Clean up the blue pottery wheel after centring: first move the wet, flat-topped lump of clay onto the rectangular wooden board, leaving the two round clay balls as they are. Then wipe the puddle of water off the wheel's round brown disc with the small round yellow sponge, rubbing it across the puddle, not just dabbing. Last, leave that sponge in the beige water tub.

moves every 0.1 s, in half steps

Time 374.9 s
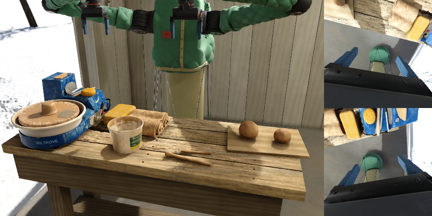C524 R416561635500600500404500529110e335527730 L525561590500600500404500529110e648525605

R503498501 L501498502500500500478
L489500498
R502496503 L470504493498502501500
L441512486498504501500
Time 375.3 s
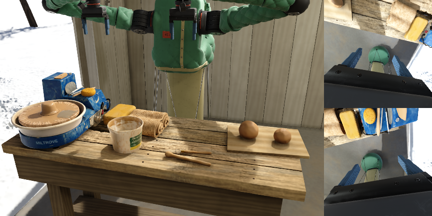C524 R416560636500600500404500529110e335527730 L520562589500600500405500530088e645525603

L416516480497504502500
L399520477497504502500e402496456
L398520475497506502500e400496460
L401518476497506502500
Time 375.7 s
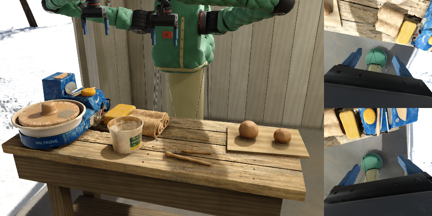C524 R415561635500600500404500529110e335527730 L498567583499600498406500533088e626523595

L401518476495506503500
R504496502 L401520476495506503500
L400520474495504503500e396508475
L397520473495504503500e392504479
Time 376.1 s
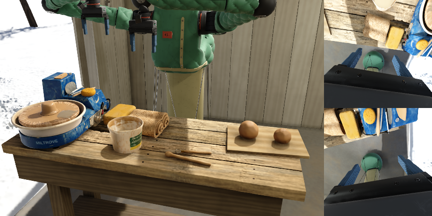C524 R416561635500600500404500529110e335527730 L475572577498600495407500537088e605524589

L401518476495506503500
L399518477495506503500
L398518475495506503500
L397518473497506502500e387516494
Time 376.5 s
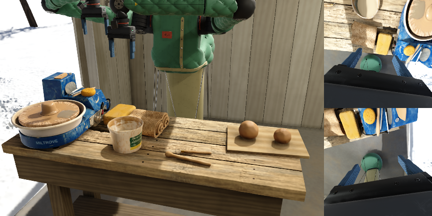C524 R415561635500600500404500529110e335527730 L455576572496600493409500540088e583526586

L400520474497506502500
L400518474495504503500
L400518474495504503500
L401518476495506503500e387522513
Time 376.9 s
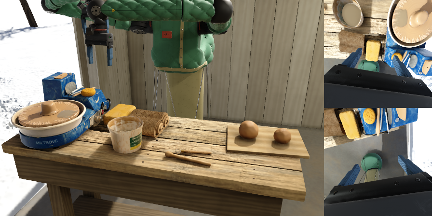C524 R415561635500600500404500529110e335527729 L432581566495600491410500544088e560529586

L401518476495506503500e386522519
L400520474495506503500e382528524
L400526474495506503500
L403528475495506503500
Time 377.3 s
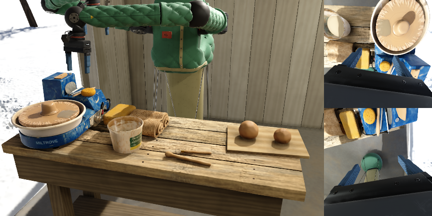C524 R415561635500600500404500529110e335526729 L406588559493599489413500548088e537533591

L406530475495504503500
L408534476495504503500e375544550
L408538476495506503500e368544561
L422532482495504503500
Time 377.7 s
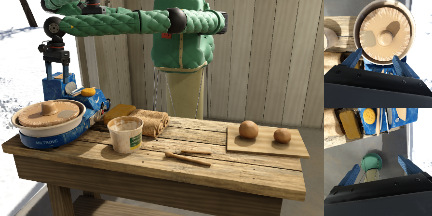C524 R415561635500600500404500529110e335526729 L387595554492599487414500551088e513541600

L444526486495504503500
L472514490
L493502497
hold
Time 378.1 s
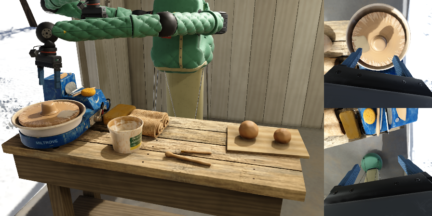C524 R415561635500600500404500529110e335526729 L378599552491599486415500553088e503545606

R506496501
hold
L498508501
R501498502 L494526499497500499500
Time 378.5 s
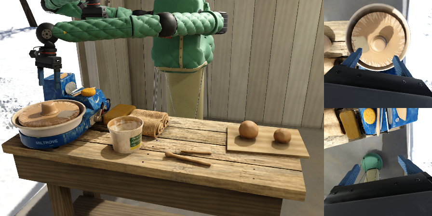C524 R416561636500600500404500529110e335526729 L378601552491598485415500553088e503546606

L491550494496500500500
L489568490495500503500
L491570489495500503500
L495560492e457548533
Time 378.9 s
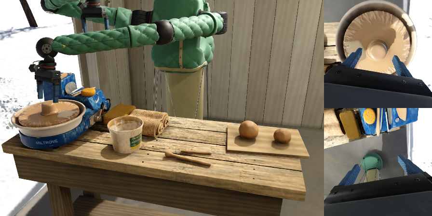C524 R415561635500600500404500529110e335526729 L375614549490598482415501553088e499554608

L497548495
L500536496
L502524499
L504510500
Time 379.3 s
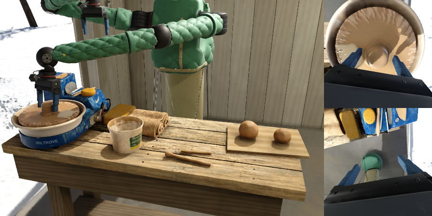C524 R415561636500600500404500529110e335527729 L374624548490598482415501553088e496559610

hold
L504496502498500501464
hold
hold
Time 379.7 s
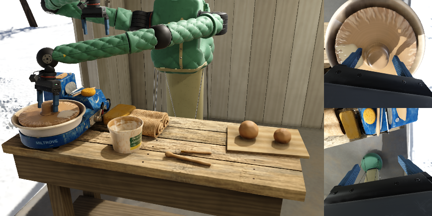C524 R416561635500600500404500529110e335527729 L374624548489598481415501553078e497559610

L505496504
hold
hold
hold
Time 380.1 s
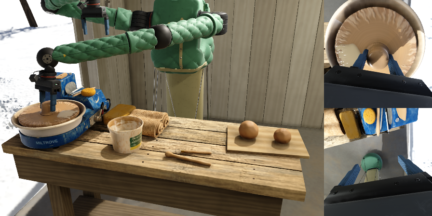C524 R415561635500600500404500529110e335527729 L374624548489598481415501553055e497559610

L505496504501500502495
hold
hold
L504492502
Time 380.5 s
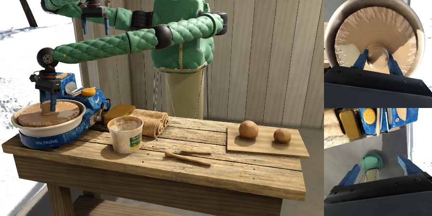C524 R416561635500600500404500529110e335527729 L374624548489598482415500553054e497559609

L504474502
L508450502500498500507
L523422502
L543410503502500499500e518460488
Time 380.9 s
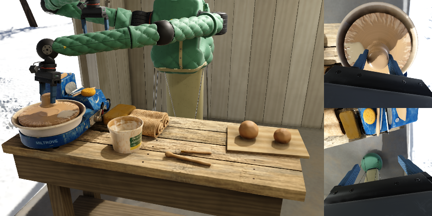C524 R415561635500600500404500529110e335527729 L377613548489598482415500552054e500554608

L571430499502498499500e555464467
L598458497e586476449
L611486495e598494446
R503496501 L611496495502498499500e597500454
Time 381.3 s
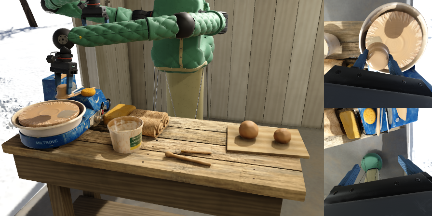C524 R416561635500600500404500529110e335526729 L397606547489598482414500551054e522545595

L613500498502496499500e597502459
L610500501e593500466
L610498498502498499500e591502472
L612498497e592502476
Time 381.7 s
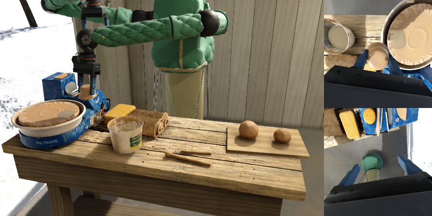C524 R416561636500600500404500529110e335527729 L421606546490598482413500550053e547542586

L610498498500498500500e590502480
L609500496500496500500e590508485
L612500497e590510488
L614500496502498499500e593508493
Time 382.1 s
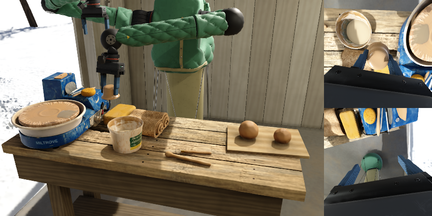C524 R416561635500600500404500529110e335527729 L445607545490598481412500548053e572541583

L608500497502498499500e586508497
L610500498502496499500e588510500
L610498498e591504505
L609498496500498500500e586504509
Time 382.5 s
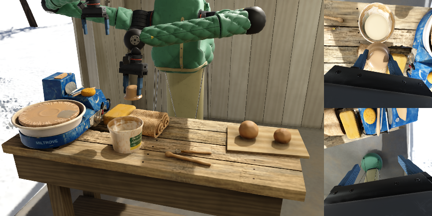C524 R416561635500600500404500529110e335527730 L466608544491598482411500546053e594540583

L612498497500498500500e589508512
L610500498e588514515
L612498497502496499500e588510519
L608498497e583510522
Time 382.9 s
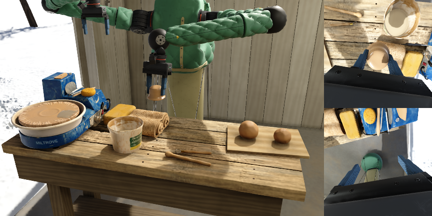C524 R416561635500600500404500529110e335527730 L493608543491598481410500544053e617541588

L608500497500498500500e583514525
L612500497500498500500e586514530
L609498496500498500500e580514532
L609500496500496500500e577516534
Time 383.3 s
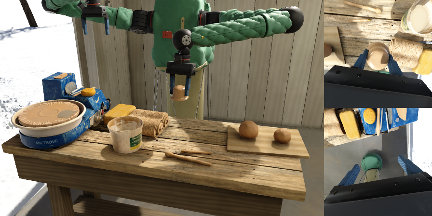C524 R416560636500600500404500529110e335527730 L517609542491598481410500543053e638543596

L608498497e574510538
L610498498
L608498497500498500500
L608500497502496499500
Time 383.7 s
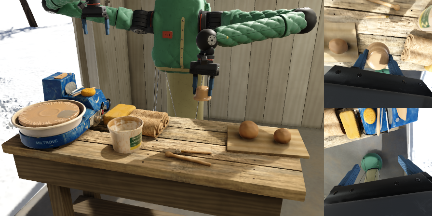C524 R416560635500600500404500529110e335527730 L541610542491598481409500541053e657546606

L610500498e566514548
L609498496500498500500e559510548
L608498497e559512550
L609500499499498498500e557518551
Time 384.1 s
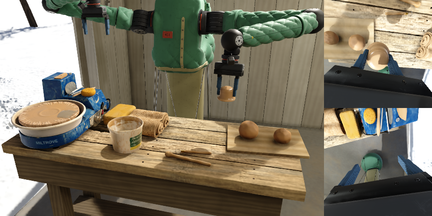C524 R416561635500600500404500529110e335527730 L563610541491598481408500540053e674548620

L606498498499496498500e551518550
L608500497e546516549
L608500497500498500500e545514552
L603504498500498500500e538514547
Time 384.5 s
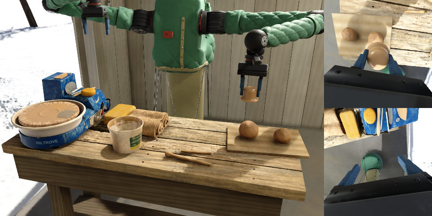C524 R416560635500600500404500529110e335527730 L589611540492598481407500538053e686552633

L600520497500496500500e533514543
L592540498
L564566499
L537584502
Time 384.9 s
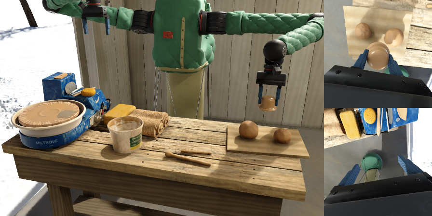C524 R416560635500600500404500529110e335527730 L606624539492598481407500537053e694556643

L516574502
L504550502
L499524503
hold
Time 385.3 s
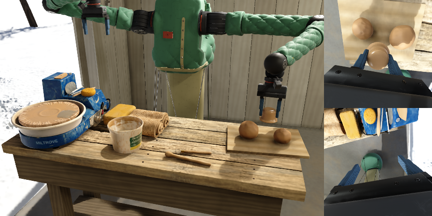C524 R416561635500600500404500529110e335527730 L608634539492598481407500537053e694559644

hold
hold
hold
hold
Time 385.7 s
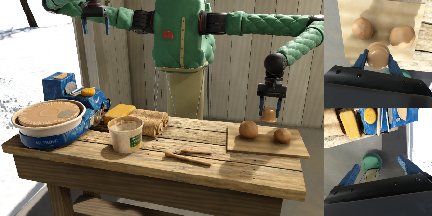C524 R416560635500600500404500529110e335527729 L608634539492598481407500536053e694559644

L497494502
L495492503
hold
L498492504
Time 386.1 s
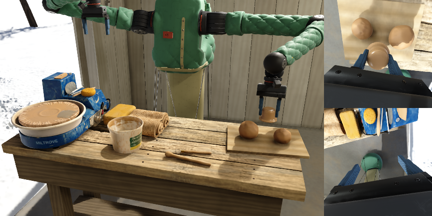C524 R416560635500600500404500529110e335527730 L607634539492598481407500537053e694559644

hold
hold
L497516499
L498538497
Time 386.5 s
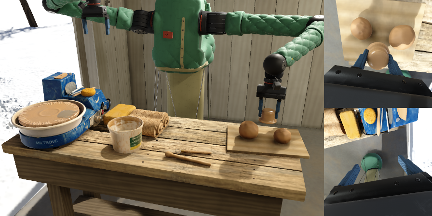C524 R416560635500600500404500529110e335527730 L607635539492598481407500537053e694559643

L498554497e482502476
L498556497
L497544499
L498532501500500500526
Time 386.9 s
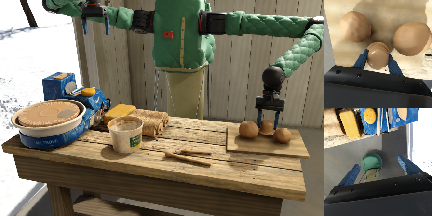C524 R416561635500600500404500529110e335527730 L607649538492598481407500537053e692561640

L498512501
L499498503
hold
hold
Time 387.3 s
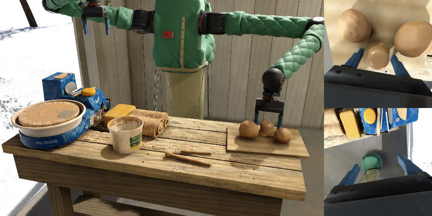C524 R416560635500600500404500529110e335527730 L607650538492598481407500537079e692561640

hold
hold
hold
L500496504
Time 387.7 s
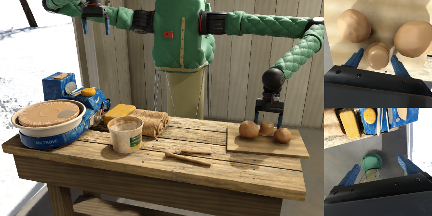C524 R416560635500600500404500529110e335527730 L607650538492598481407500537079e692561640

hold
hold
hold
R494514487500492500478 L499476503
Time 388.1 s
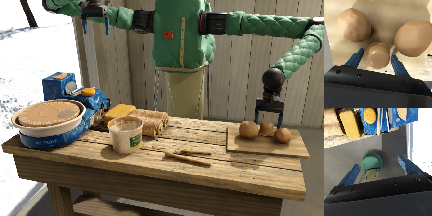C524 R416561635500600500404500528110e335527730 L607649538492598481407500537079e692561640

R489534472500480500500 L499450503
R486552457500472500500 L498424501
R485562448500466500500e503518457 L497402502
R483564444498464501500e506520453 L496396512
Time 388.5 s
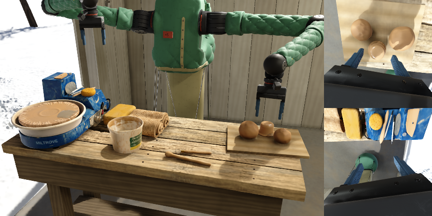C524 R413573624500600501400500506088e335531723 L607632538492598481407500537079e694559642

R483564444497464499500e507522452 L493398526
R483566444497462499500e509522451 L492404543
R485566443498462501500 L492410558
R483568444498462501500 L492414565
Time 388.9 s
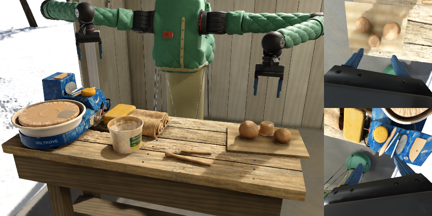C524 R410588611500600500403500477088e336535715 L605612548492598481407500537079e697556649

R484570446499464498500 L490420561
R485570448499464498500e510528453 L489436550
R484570449498464501500e514522451 L493452538
R487556458498470501500 L496476519
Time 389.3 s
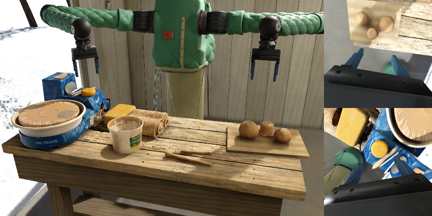C524 R407604599500600501412500452088e338541706 L604600557492598481407500537079e700556654

R490542470498478501500
R496522486498488501500 L498496504
R497504499
hold
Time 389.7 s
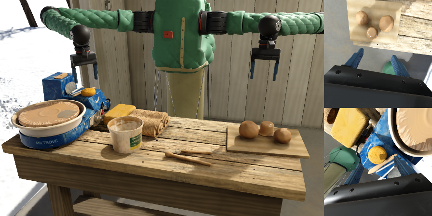C524 R406609596500600500416500445088e339543703 L604600558492598481407500537079e700556654

R499496503 L499496503
hold
hold
R498498504
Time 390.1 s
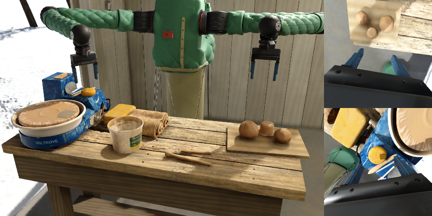C524 R406608596499600500416500445088e339543703 L604600557492598481407500537079e700556654

R496496505 L497498502
L497496502
hold
hold
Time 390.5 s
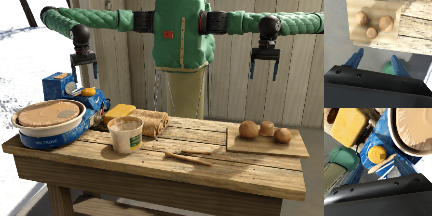C524 R406608596500600500416500446088e339543703 L603600557492598481407500537079e700556654

hold
R499514503499498498500
R502534503
R502546503
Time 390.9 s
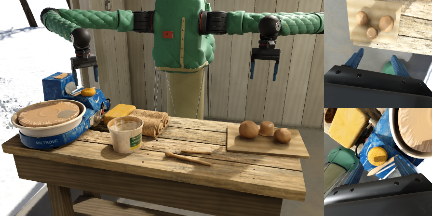C524 R406613596500600500417500445088e338545703 L603600557492598481407500537079e700556654

R501552502e505516482
R501546502
R499534503
R498520504 L499496503
